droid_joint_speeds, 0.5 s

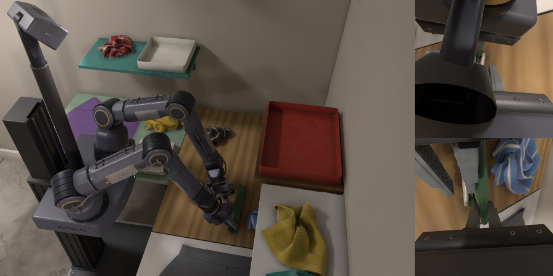R joints -27 76 -18 88 -125 19 55, 611 -50 787, 61 -4 -79, 79 -4 62, 13. L joints -13 74 -22 86 -79 -40 -11, 577 6 791, 34 -66 -67, -87 5 -50, 17. Torso joints 567. Base. Camera 681 -927 2154, -13 70 -70, 99 16 -2

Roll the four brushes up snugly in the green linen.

[0.00, -0.01, 0.00, 0.01, 0.01, 0.00, -0.01, 0.94, 0.01, 0.06, 0.04, -0.04, 0.16, 0.01, -0.20, 0.84, 0.000, 0.000, 0.000, 0.000]
